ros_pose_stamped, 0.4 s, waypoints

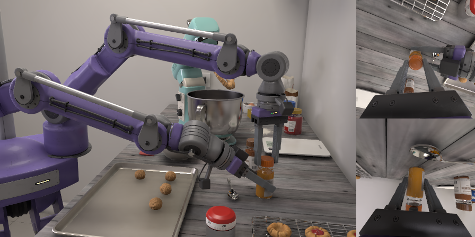R 560 520 37, 29 76 -58, -93 36 0, 42. L 559 518 105, 0 0 -100, -32 -95 0, 38. Camera 1082 -109 421, -80 54 -26, 56 83 0
right_pose: {position: {x: 0.5596, y: 0.5200, z: 0.0368}, orientation: {x: -0.504, y: 0.731, z: 0.261, w: 0.379}}
right_gripper: {position: 0.0415}
left_pose: {position: {x: 0.5586, y: 0.5182, z: 0.1048}, orientation: {x: -0.987, y: 0.161, z: 0.001, w: 0.001}}
left_gripper: {position: 0.0381}

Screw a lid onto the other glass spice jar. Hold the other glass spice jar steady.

right_pose: {position: {x: 0.5597, y: 0.5199, z: 0.0368}, orientation: {x: -0.504, y: 0.731, z: 0.261, w: 0.379}}
right_gripper: {position: 0.0318}
left_pose: {position: {x: 0.5586, y: 0.5181, z: 0.1013}, orientation: {x: -0.935, y: 0.354, z: 0.000, w: 0.001}}
left_gripper: {position: 0.0000}
